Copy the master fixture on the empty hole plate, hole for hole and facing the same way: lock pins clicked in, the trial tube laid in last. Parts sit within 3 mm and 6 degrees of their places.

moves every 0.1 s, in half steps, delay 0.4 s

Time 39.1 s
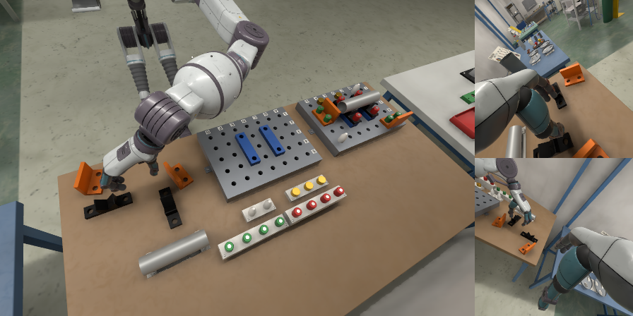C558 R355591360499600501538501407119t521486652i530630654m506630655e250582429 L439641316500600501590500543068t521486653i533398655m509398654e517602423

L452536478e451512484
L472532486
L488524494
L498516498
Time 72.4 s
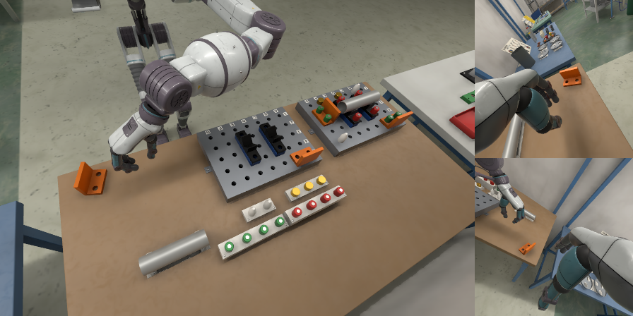C558 R355591360499600500538501407119t521486652i530630654m506630655e250582429 L440636329501600500582500557032t521469653i534416654m509416655e529598430

L397518488500530500500e402510459
L409524490498528500500e410510465
L431532493498520500500e431514477
L454534494498514500500e452516486
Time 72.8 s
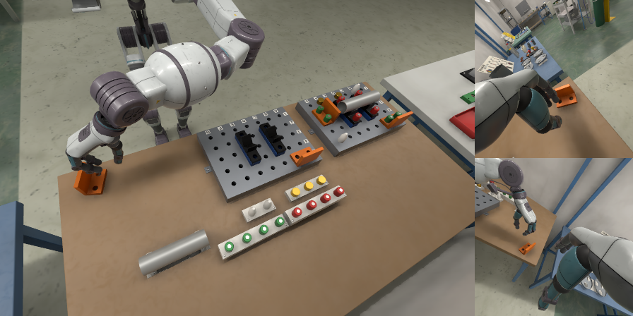C558 R355591360499600501538501407119t521486652i530630654m506630655e250582429 L417638326501600500594499535032t521469653i534416654m509416655e510600418

L477530497e474516494
L494522499500502502500e491512498
L500510500
L500504500
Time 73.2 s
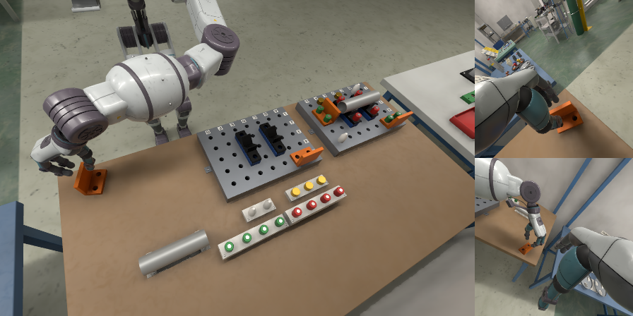C558 R355591360499600501538501407119t521486652i530630654m506630655e250582429 L397643323501600500599499516032t521469653i534416654m509416655e491602411

hold
hold
L500508500
L500516500
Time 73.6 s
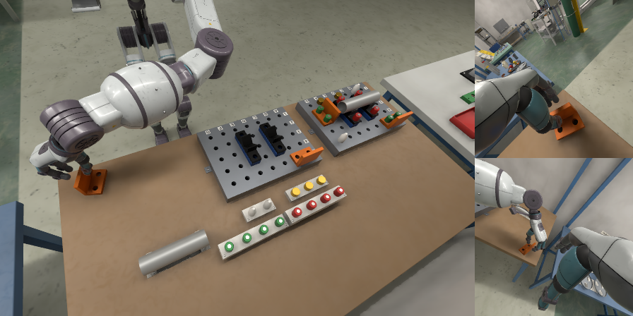C558 R355591360499600501538501407119t521486652i530630654m506630655e250582429 L395648323500600500599500513032t521469653i534416654m509416655e488604410

L500524500
L500526500500502498500
L500522500
L500512500500500500500
hold
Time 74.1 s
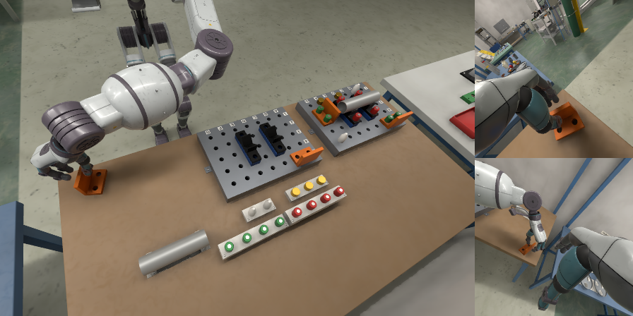C558 R355591360499600500538501407119t521486652i530630654m506630655e250582430 L394649323500600500599500513032t521469653i534416654m509416655e488605410

L502502500
L500500500
hold
Lt500499500i499501500m500502500
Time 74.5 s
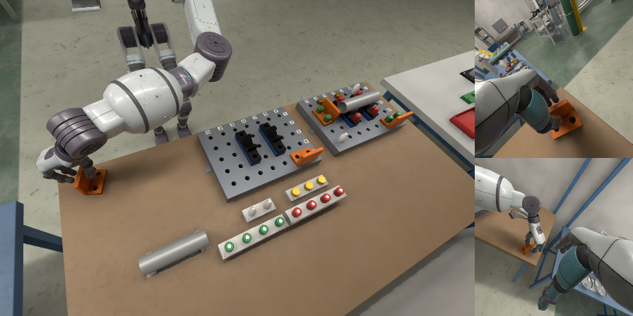C558 R355591360499600501538501407119t521486652i530630654m506630655e250582430 L394653323501600500599499512032t521469653i534416654m509416655e487608411

Lt500496500i499505500m500505500
Lm500505500
Lt500496500i500505500m500505500
Lt500497500i500505500m500505500
Lt500497500i500505500m500505500
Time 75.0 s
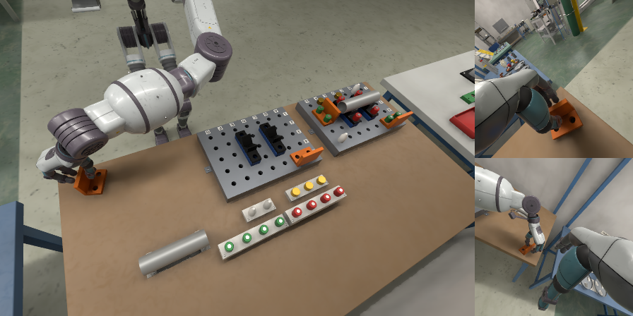C558 R355591360499600501538501407119t521486652i530630654m506630655e250582430 L394654323500600500599500512031t521468653i534417654m509417655e487608411

Lt500497500i500505500m500505500
Lt500497500i500505500m500505500
Lt500497500i500505500m500505500
Lt500497501i500505500m500502500
